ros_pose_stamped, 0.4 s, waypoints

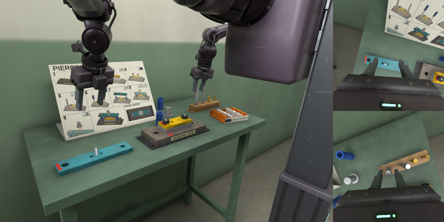R 509 -287 125, 28 -11 -95, -36 -93 0, 34. L 437 346 183, 34 2 -94, 7 -100 1, 60. Base. Camera -177 614 391, 67 -66 -34, -69 -72 4
right_pose: {position: {x: 0.5086, y: -0.2869, z: 0.1246}, orientation: {x: 0.971, y: -0.183, z: 0.151, w: 0.028}}
right_gripper: {position: 0.0337}
left_pose: {position: {x: 0.4370, y: 0.3461, z: 0.1829}, orientation: {x: -0.984, y: -0.034, z: -0.175, w: 0.003}}
left_gripper: {position: 0.0599}
base: {forward: 0.0000, left: 0.0000, turn_left: 0.000}

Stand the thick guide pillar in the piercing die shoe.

right_pose: {position: {x: 0.5143, y: -0.2896, z: 0.1026}, orientation: {x: 0.971, y: -0.183, z: 0.153, w: 0.032}}
left_pose: {position: {x: 0.4371, y: 0.3466, z: 0.1831}, orientation: {x: -0.984, y: -0.033, z: -0.177, w: 0.005}}
base: {forward: -0.0003, left: 0.0001, turn_left: 0.000}
